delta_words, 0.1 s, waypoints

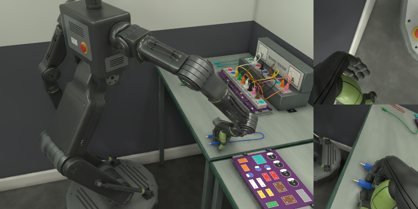R 231 872 1005, -27 96 -4, -12 1 99, 9, tips 18 30 107, 18 64 108, 6 44 74, -10 40 66, -21 39 59. L -582 1230 1394, -33 65 -68, 7 -71 -71, 36, tips 15 -21 124, 21 -72 126, 4 -73 125, -12 -73 122, -27 -75 109. Base. Camera 1668, 0 55 83, 100 1 0

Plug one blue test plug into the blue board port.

R left 2 down 4 close 7t500503500i501492500m500500500r500500499l500501499 L right 0 tipaway 0 open 1t500500500i500500500m500499500r500500500l500499500 B500500500
